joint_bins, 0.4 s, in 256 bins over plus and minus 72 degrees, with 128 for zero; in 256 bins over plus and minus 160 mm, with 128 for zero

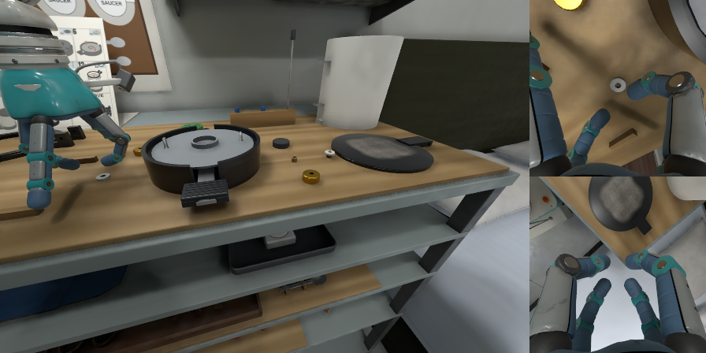R joints 137 77 -110 111 119 -79 122, 428 -268 283, 21 1 -98, 33 -94 6, 26, tips 0 -20 123, 20 0 124, 0 20 123, -20 0 123. L joints 99 67 -106 117 -84 63 -10, 410 253 32, 1 0 -100, 25 -97 0, 28, tips 0 21 111, 93 0 111, 0 -21 111, -97 0 108. Torso joints 411. Base. Head 0 32. Camera 167 0 165, 85 0 -52, 0 -100 0

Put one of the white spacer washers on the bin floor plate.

128 128 128 128 128 128 128 52 128 128 128 128 128 128 128 128 128 128 128 128 125 125 128 126 126 126 128 58 128 128 128 128 128 128 128 128 128 128 128 128 128 128 128 128 128 128
